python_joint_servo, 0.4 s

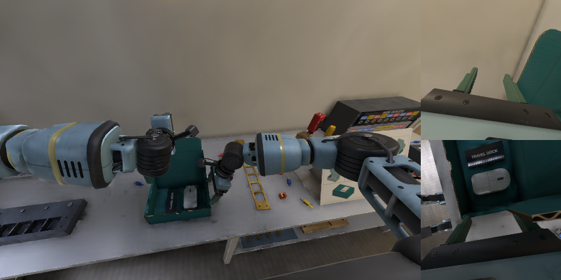R joints 101 32 -103 99 88 -54 -23, 470 -61 865, 1 36 -93, 100 -2 0, 90. L joints 119 26 -105 116 17 -83 12, 589 65 1120, 96 -4 -26, -26 0 -97, 58. Torso joints 461. Base. Camera 162 -13 1388, 76 -12 -64, -15 -99 0
right.servo_j([1.762, 0.550, -1.792, 1.723, 1.539, -0.951, -0.406])
right.gripper.move(0.090)
left.servo_j([2.083, 0.453, -1.831, 2.029, 0.299, -1.452, 0.217])
left.gripper.move(0.058)
torso.move(0.461)
base.move(0.000, 0.000, 0.000)

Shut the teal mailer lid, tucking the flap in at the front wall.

right.servo_j([1.752, 0.539, -1.806, 1.709, 1.526, -0.952, -0.397])
left.servo_j([2.075, 0.454, -1.834, 2.038, 0.289, -1.460, 0.222])
